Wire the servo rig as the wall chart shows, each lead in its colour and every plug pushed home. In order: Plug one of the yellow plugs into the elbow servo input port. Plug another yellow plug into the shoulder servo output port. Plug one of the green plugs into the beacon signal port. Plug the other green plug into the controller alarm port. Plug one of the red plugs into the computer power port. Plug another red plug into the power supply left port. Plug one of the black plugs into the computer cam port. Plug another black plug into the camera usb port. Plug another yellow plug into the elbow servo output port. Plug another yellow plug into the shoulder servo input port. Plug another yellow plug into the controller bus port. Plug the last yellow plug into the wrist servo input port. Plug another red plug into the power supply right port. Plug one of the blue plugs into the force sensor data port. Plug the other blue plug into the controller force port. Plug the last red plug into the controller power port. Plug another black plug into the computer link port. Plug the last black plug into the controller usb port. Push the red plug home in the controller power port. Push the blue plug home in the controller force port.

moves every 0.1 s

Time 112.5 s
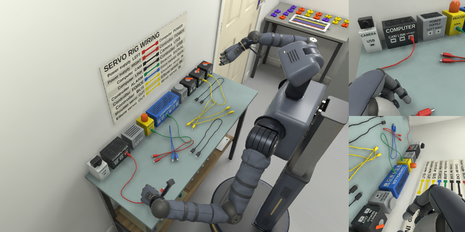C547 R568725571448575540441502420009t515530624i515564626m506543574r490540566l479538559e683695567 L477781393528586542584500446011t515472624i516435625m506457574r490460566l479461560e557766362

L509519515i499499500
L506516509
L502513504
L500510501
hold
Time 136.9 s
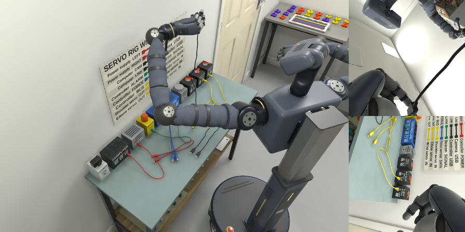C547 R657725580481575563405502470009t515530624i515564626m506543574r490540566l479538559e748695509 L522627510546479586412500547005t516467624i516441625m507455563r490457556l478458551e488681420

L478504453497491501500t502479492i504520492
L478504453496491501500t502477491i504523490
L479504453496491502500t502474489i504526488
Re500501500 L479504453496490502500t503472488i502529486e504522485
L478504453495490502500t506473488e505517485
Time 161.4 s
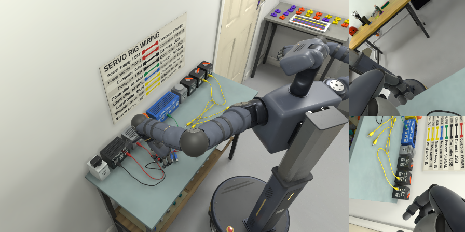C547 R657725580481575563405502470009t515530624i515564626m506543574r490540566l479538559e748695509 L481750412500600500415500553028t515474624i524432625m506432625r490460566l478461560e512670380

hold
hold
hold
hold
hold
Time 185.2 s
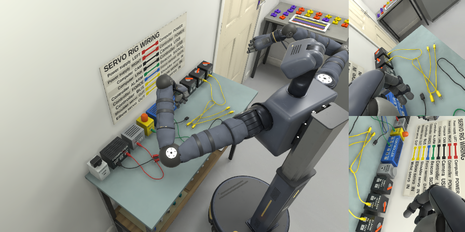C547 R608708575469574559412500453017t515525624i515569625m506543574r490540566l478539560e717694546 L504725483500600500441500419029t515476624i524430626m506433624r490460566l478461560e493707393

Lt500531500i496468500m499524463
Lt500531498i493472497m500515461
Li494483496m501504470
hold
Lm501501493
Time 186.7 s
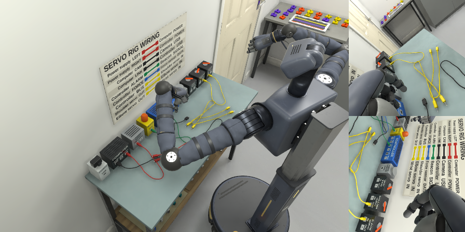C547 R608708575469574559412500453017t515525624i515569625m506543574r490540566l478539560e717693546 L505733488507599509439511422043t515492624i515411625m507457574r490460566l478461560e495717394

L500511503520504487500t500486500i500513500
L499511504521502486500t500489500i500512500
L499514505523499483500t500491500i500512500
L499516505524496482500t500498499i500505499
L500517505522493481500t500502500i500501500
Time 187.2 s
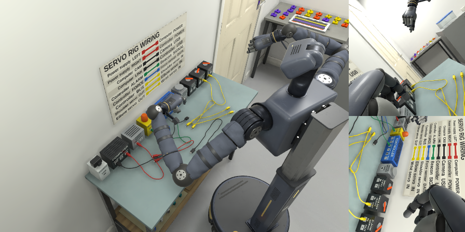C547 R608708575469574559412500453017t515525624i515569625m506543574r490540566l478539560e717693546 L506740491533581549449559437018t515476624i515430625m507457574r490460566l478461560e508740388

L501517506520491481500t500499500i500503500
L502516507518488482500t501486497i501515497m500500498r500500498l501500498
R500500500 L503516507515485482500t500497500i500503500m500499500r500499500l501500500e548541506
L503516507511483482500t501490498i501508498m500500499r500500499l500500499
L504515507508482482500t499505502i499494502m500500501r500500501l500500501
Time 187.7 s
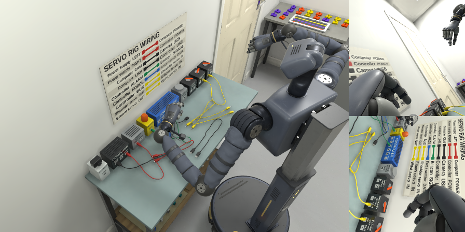C547 R608708575469574559412500453017t515525624i515569625m506543574r490540566l478539560e717693546 L507747496539547579490588453009t515470623i516436624m507456573r490460565l479461559e533763391

L504514508505480482500
L504514508501479483500
L505514508497478484500t500503500
L505512508494479485500
L504510507492482488500
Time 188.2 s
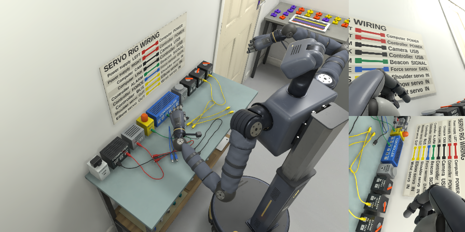C547 R608708575469574559412500453017t515525624i515569625m506543574r490540566l478539560e717693546 L508755501518538591535584458015t515474624i515433626m507457574r490460566l479461559e554769386

L502509506490485490500
L501506506491487491500
L501504504493490493500
L501503503493493495500
L501504503492493496500
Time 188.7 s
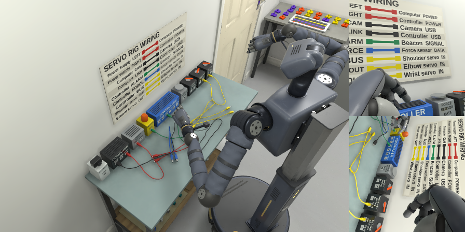C547 R608708575469574559412500453017t515525624i515569625m506543574r490540566l478539560e717693546 L509758504505550586557570456015t515474624i515433626m507457574r490460566l479461559e528747373

L500505503492493496500
L500505503492493496500
L501504505488492494500
L501507507482490492500
L500510508476489491500
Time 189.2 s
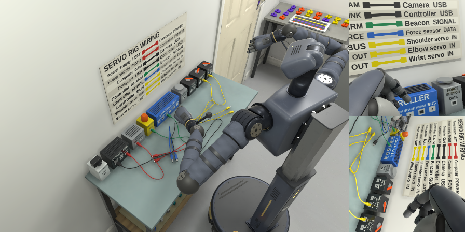C547 R608708575469574559412500453017t515525624i515569625m506543574r490540566l478539560e717693546 L509762506499567574571553453015t515474624i515433626m507457574r490460566l479461559e509733381

L500512509471490490500
L501512509469493490500
L501512509469496491500
L501512508471498492500
L502514508478500494500
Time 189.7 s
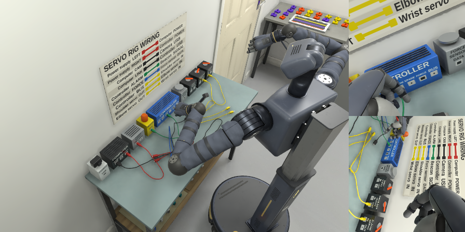C547 R608708575469574559412500453017t515525624i515569625m506543574r490540566l478539560e717693546 L510770509507596528583510444015t515474624i515433626m507457574r490460566l479461559e501739405

L502517508486501496500
L501519507
L501517505499500500500
L501510502
hold
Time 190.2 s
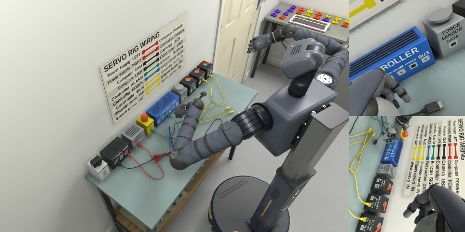C547 R608708575469574559412500453017t515525624i515569625m506543574r490540566l478539560e717693546 L511779512510598515582500443015t515474624i515433626m507457574r490460566l479461559e503744413

hold
hold
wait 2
L499500499
hold
hold
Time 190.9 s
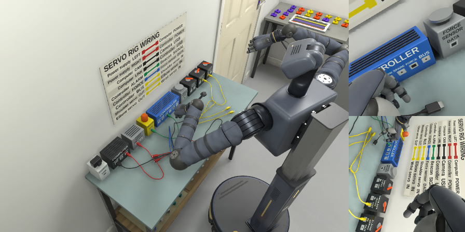C547 R608708575469574559412500453017t515525624i515569625m506543574r490540566l478539560e717693546 L510779511510598516582501443015t515474624i515433626m507457574r490460566l479461559e502744413

L506508508501501501500
L512517516502502501500e507512513
L511520516502501501500
L507517511502501501500
L504514504
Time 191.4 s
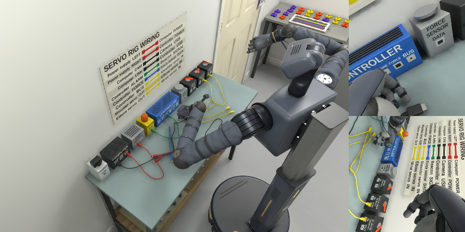C547 R608708575469574559412500453017t515525624i515569625m506543574r490540566l478539560e717693546 L515787518509598518581503441015t515474624i515433626m507457574r490460566l479461559e506749417

L501510500
hold
L500501500
hold
hold
Lt500496500i500505500
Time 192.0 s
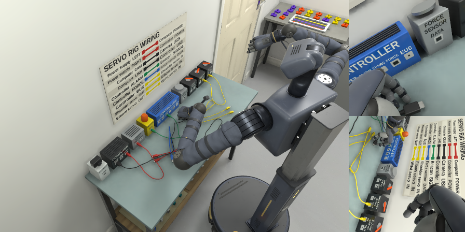C547 R608708575469574559412500453017t515525624i515569625m506543574r490540566l478539560e717693546 L515789518509598518581504441015t515474624i515433626m507457574r490460566l479461559e507750416

Lt500495500i500506500
Lt500495500i500506500
Lt500496500i501506500
Lt500496500i501506500
Lt500499500
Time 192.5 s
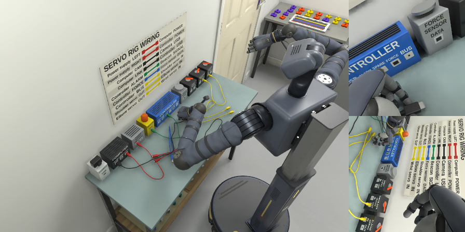C547 R608708575469574559412500453017t515525624i515569625m506543574r490540566l478539560e717693546 L515789518509598518581504441006t515469625i516440626m507457574r490460566l479461559e507750416

Lt501490497i502511496m500500499r500500499l500500499
Lt502478492i504522490m500500497r500500497l500500497
Lt504469487i506529485
Li504528486m500500497r500500497l501500497
Lt505469487i502529485m500500497r500500497l501499498
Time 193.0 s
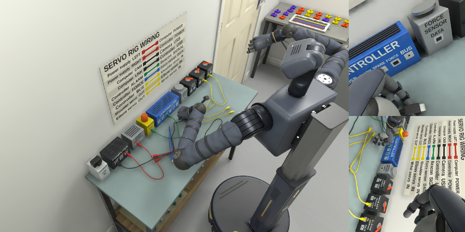C547 R608708575469574559412500453017t515525624i515569625m506543574r490540566l478539560e717693546 L515789518509598518581504441003t513468624i516443625m507457571r490460563l479461557e507750416

Lt506469487i505528486m500500497l501499498
Lm500500497r500500497l500500498
Lm500500497l500500498
Lt507469487m500500497r500499497l500500498
L500497500
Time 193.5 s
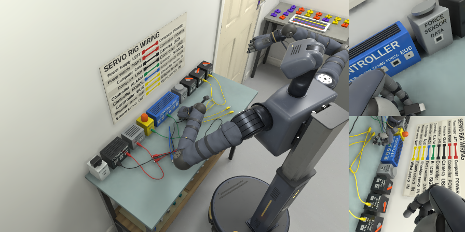C547 R608708575469574559412500453017t515525624i515569625m506543574r490540566l478539560e717693546 L515789518509598518581504441004t514468624i516443625m507457566r490460559l479460553e507750416

L500492500m500500497r500499498l500499498
L500486500
L500483500m500499498r499499498
L500489500
L500496500
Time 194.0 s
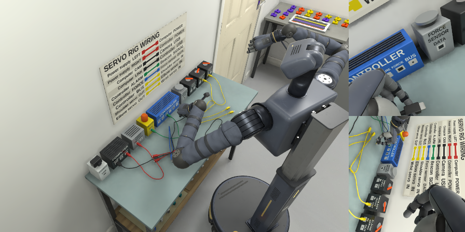C547 R608708575469574559412500453017t515525624i515569625m506543574r490540566l478539560e717693546 L515783518509598518581504441004t515468624i516443625m507456563r490458556l478459551e505749417

Lt505469486m500499499r500498499l500499499
hold
L500498499
L496488496500498500500
L492476491500496500500
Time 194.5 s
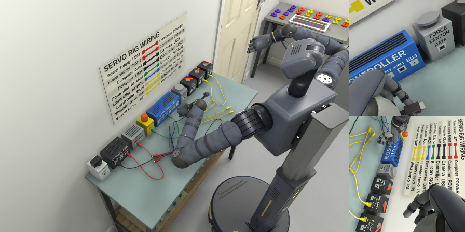C547 R608708575469574559412500453017t515525624i515569625m506543574r490540566l478539560e717693546 L514781517509598518581504442004t516467624i516442625m507455562r490457555l478458550e505748417

L488465486501492499500
L486457482502489498500e488482495
L486453481502488498500e487480497
L485452482502488499500
L484453482502488499500
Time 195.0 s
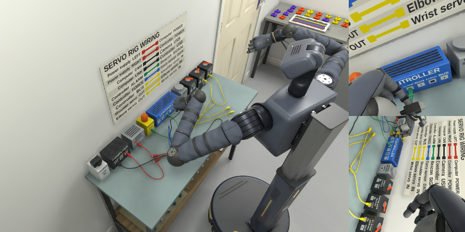C547 R608708575469574559412500453017t515525624i515569625m506543574r490540566l478539560e717693546 L507757508507597524591504459004t516467624i516442625m507455562r490457555l478458550e499739415

L483454480501487499500
L481457477501487499500e489479495
L479460474502488499500e489472486
L476464470502488499500e491472478
L473469467502487499500
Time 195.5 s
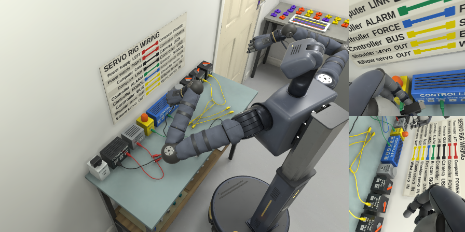C547 R608708575469574559412500453017t515525624i515569625m506543574r490540566l478539560e717693546 L495735495502596529598503482004t516467624i516442625m507455562r490457555l478458550e494726409

L470476464502487499500
L469482463502488499500
L472487466502490500500e509485463
L475492469502491500500e513516482
L474497469502490500500e515532490
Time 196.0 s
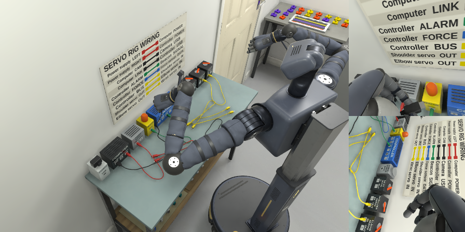C547 R608707574469574559412500453017t515525624i515569625m506543574r490540566l478539560e717693546 L480725476497594533600502503004t516467624i516442625m507455562r490457555l478458550e497719391

L470500465501489500500
L467501460501488500500
L466501458502487500500
L466502458502486501500
L467502459502487501500
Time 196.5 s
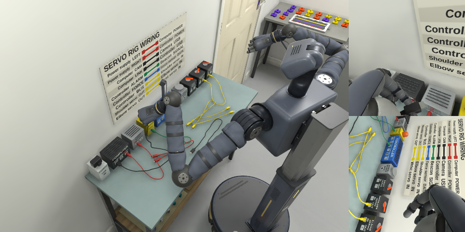C547 R608708575469574559412500453017t515525624i515569625m506543574r490540566l478539560e717693546 L462725455489593536597501526004t516467624i516442625m507455562r490457555l478458550e506735386

L467504460502487501500
L467508460502487501500e512510494
L467513461501487501500e513510492
L468518462501487501500e513513495
L471525464502487501500e515516497
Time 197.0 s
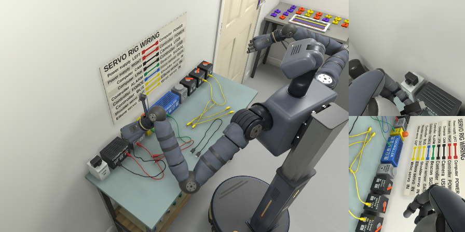C547 R608708575469574559412500453017t515525624i515569625m506543574r490540566l478539560e717693546 L443729433480591536588501548004t516467624i516442625m507455562r490457555l478458550e513742383

L473532467502487501500e517517497
L476537471502487502500e518518499
L480542475502487502500e518519501
L483547479501487502500e518519502
L484549482501487502500e517518505
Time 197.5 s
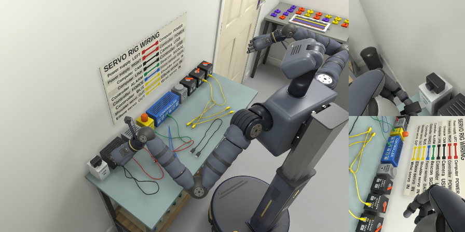C547 R608708575469574559412500453017t515525624i515569625m506543574r490540566l478539560e717693546 L430750417469589533574500567004t516467624i516442625m507455562r490457555l478458550e522751382

L485550484502487502500e515517507
L486550486502487502500
L486549489501489501500
L487546495501492501500
L488539500
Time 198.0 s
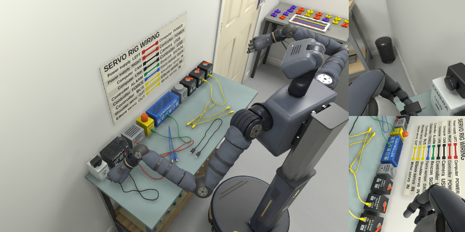C547 R608708575469574559412500453017t515525624i515569625m506543574r490540566l478539560e717693546 L422775410461587529558500581004t516467624i516442625m507455562r490457555l478458550e528758387

L488525506
L491512508500499500500e493499507
L496505505
hold
hold
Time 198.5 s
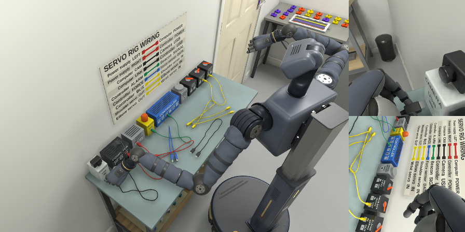C547 R608708575469574559412500453017t515525624i515569625m506543574r490540566l478539560e717693546 L418783412460587528557500582004t516467624i516442625m507455562r490457555l478458550e526759390

hold
hold
Lt503470487
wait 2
L499500503498501499500
L497500505497502498500
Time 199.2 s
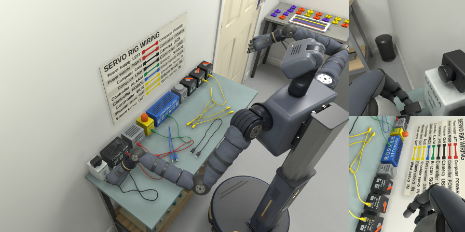C547 R608708575469574559412500453017t515525624i515569625m506543574r490540566l478539560e717693546 L418783412461588528558500582004t516467624i516442625m507455562r490457555l478458550e525759391

L496500504498502499500
L497500503
L497500502
L497499502
L497500502
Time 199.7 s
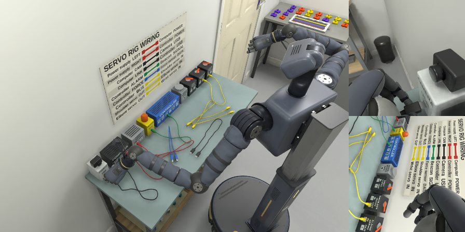C547 R608708575469574559412500453017t515525624i515569625m506543574r490540566l478539560e717693546 L416783414462589527559501581004t516467624i516442625m507455562r490457555l478458550e523758392

L497500502
hold
hold
hold
L498500503503494498500
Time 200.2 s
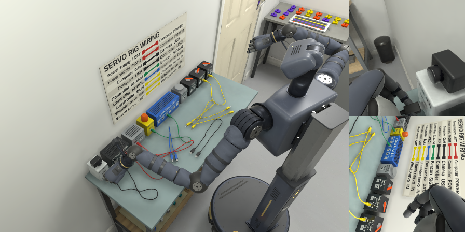C547 R608708575469574559412500453017t515525624i515569625m506543574r490540566l478539560e717693546 L415783414462589527559501581004t515467624i516442625m507455562r490457555l478458550e523757392

L497500504506488497500
L496500505504488498500
L496500506502491499500
L494500507501495500500
L492500507500498500500t508471487
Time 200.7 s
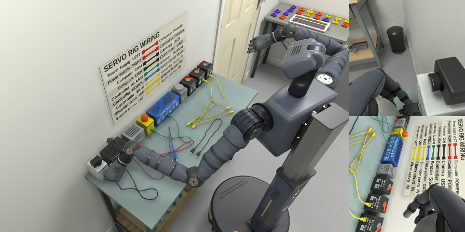C547 R608708574469574559412500453017t515525624i515569625m506543574r490540566l478539560e717693546 L414783415461589525544494590003t511466623i516441626m507455562r490457555l478458550e519757399

L493499508500496500500
L494500507500494500500
L495500505501499501500t511471488
L496500504501506501500
L498501502500507501500
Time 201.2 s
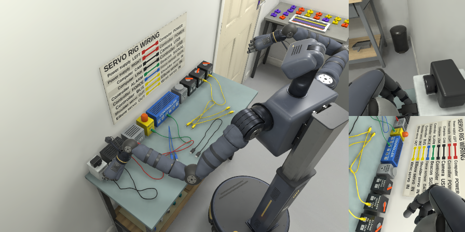C547 R608708574469574559412500453017t515525624i515569625m506543574r490540566l478539560e717693546 L413783416460589524542494591003t510465623i516441626m507455562r490457555l478458550e517757401

L500500500499506501500t513472488
L502500499499506502500e506500488
L503500499499505502500
L503500500499503501500
hold
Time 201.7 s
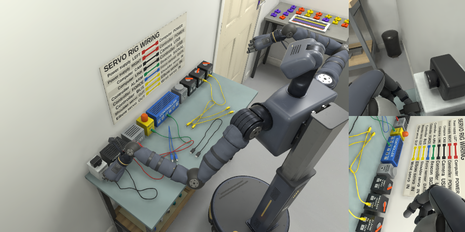C547 R608708575469574559412500453017t515525624i515569625m506543574r490540566l478539560e717693546 L414783416461588525550497587004t515466624i516441626m507455562r490457555l478458550e520757396

L501499500
L501499499
R500500500
hold
L499499501502496499500
L498499502503492498500
